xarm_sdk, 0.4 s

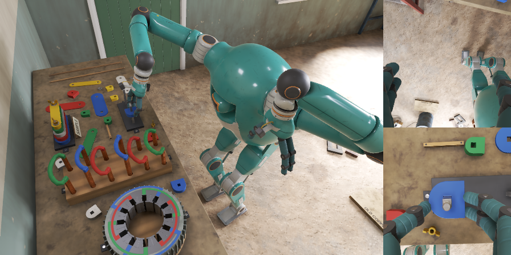R 470 -216 90, 30 -4 -95, -13 -99 0, 43, tips 0 -30 145, 12 30 146, -12 30 146. L 269 357 271, 0 0 -100, 0 -100 0, 126, tips 0 75 145, 12 -74 147, -12 -74 147. Base. Camera 739 649 846, -40 -59 -70, -85 53 3
right.set_servo_cartesian([469.6, -216.5, 90.2, -179.9, -17.9, -7.7])
right.set_gripper_position(291)
right.move_thumb(0.0, -30.1, 145.0)
right.move_index(11.5, 30.3, 146.2)
right.move_middle(-11.5, 30.0, 146.1)
left.set_servo_cartesian([268.7, 356.8, 271.1, 180.0, 0.0, 0.0])
left.set_gripper_position(850)
left.move_thumb(0.0, 75.1, 145.4)
left.move_index(11.5, -74.1, 146.5)
left.move_middle(-11.5, -74.1, 146.5)
base.move(0.0, 0.0, 0.0)

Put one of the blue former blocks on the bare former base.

right.set_servo_cartesian([470.1, -216.2, 39.7, -179.8, -17.9, -7.8])
right.set_gripper_position(191)
right.move_thumb(0.0, -14.6, 140.5)
right.move_index(11.5, 17.4, 143.2)
right.move_middle(-11.5, 17.3, 143.1)
left.set_servo_cartesian([268.7, 356.9, 271.1, 180.0, 0.0, 0.0])
